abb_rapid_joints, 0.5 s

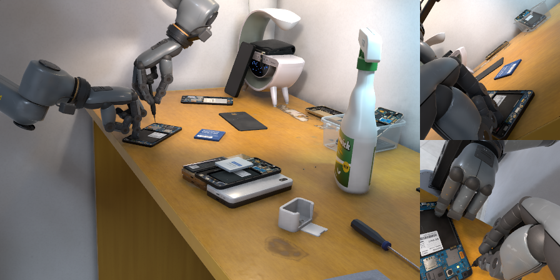R joints 58 25 -64 53 100 -91 -117, 545 -106 68, 1 0 -100, -86 51 0, 0, tips 17 38 123, 24 53 124, 6 56 124, -14 43 56. L joints 10 1 -66 65 -66 -46 97, 465 -154 16, 46 -13 -88, -85 23 -48, 0, tips 23 -44 81, 23 -39 120, 6 -44 75, -13 -40 67. Torso joints 722. Base. Camera -174 -1048 377, 65 68 -32, 73 -68 4
T_ROB_R: MoveAbsJ [58.4,24.8,-64.2,52.7,100.3,-91.0,-116.9], vmax, fine, tool0;
T_ROB_R: g_MoveTo 0.0;
T_ROB_R: Set_thumb [16.8,38.4,122.6];
T_ROB_R: Set_index [24.0,53.0,123.8];
T_ROB_R: Set_middle [5.6,55.6,124.3];
T_ROB_R: Set_ring [-13.6,43.1,56.3];
T_ROB_L: MoveAbsJ [10.4,1.1,-65.9,65.4,-66.2,-45.5,97.2], vmax, fine, tool0;
T_ROB_L: g_MoveTo 0.0;
T_ROB_L: Set_thumb [23.5,-43.9,80.6];
T_ROB_L: Set_index [22.8,-39.1,119.6];
T_ROB_L: Set_middle [5.6,-43.7,75.1];
T_ROB_L: Set_ring [-13.1,-40.5,66.6];
Set_torso [721.8];
Set_base [0.0,0.0,0.0];

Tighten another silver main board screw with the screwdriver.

T_ROB_R: MoveAbsJ [58.4,23.4,-64.3,50.6,100.0,-90.8,-117.9], vmax, fine, tool0;
T_ROB_R: Set_thumb [17.8,60.1,113.8];
T_ROB_R: Set_index [24.0,46.8,121.7];
T_ROB_R: Set_middle [5.6,38.7,114.4];
T_ROB_R: Set_ring [-13.5,43.2,56.3];
T_ROB_L: MoveAbsJ [10.7,0.9,-66.0,64.0,-66.3,-45.4,97.9], vmax, fine, tool0;
T_ROB_L: Set_thumb [23.5,-43.9,79.9];
T_ROB_L: Set_index [22.8,-36.1,118.0];
T_ROB_L: Set_middle [5.6,-43.6,75.6];
T_ROB_L: Set_ring [-13.1,-40.5,66.5];
